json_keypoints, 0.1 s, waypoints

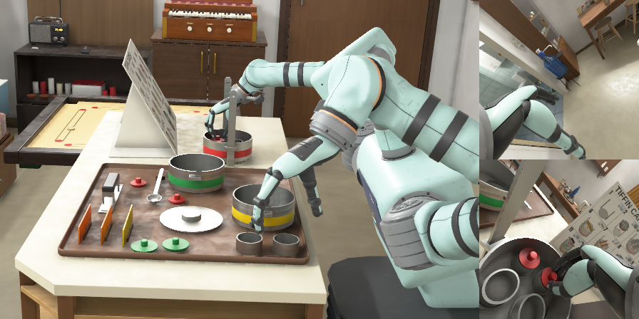R 479 -616 62, 3 -1 -100, 100 7 3, 17, tips 12 25 104, 21 55 105, 4 55 106. L 386 429 268, 0 0 -100, -87 -50 0, 81, tips 13 10 103, 18 -89 104, 3 -90 105. Base. Camera 485 1281 640, -3 -94 -33, -100 2 5
{"right": {"points": [474.6, -614.7, 181.4, 460.1, -617.1, 60.9, 497.4, -614.4, 62.2], "thumb": [12.3, 25.0, 104.0], "index": [20.8, 54.7, 105.5], "middle": [4.3, 55.3, 105.6]}, "left": {"points": [386.2, 428.1, 387.7, 343.0, 403.5, 267.5, 430.0, 453.9, 267.9], "thumb": [12.7, 10.4, 103.3], "index": [17.8, -89.1, 104.2], "middle": [3.4, -89.6, 105.2]}, "base": [0.0, 0.0, 0.000]}

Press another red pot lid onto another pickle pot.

{"right": {"points": [474.7, -614.6, 197.1, 459.8, -617.1, 76.6, 497.9, -614.3, 77.8], "index": [20.8, 54.8, 105.5], "middle": [3.8, 55.7, 105.7]}, "left": {"points": [386.4, 428.7, 387.6, 342.8, 403.9, 267.5, 430.4, 453.3, 267.7]}, "base": [0.1, 0.0, 0.000]}
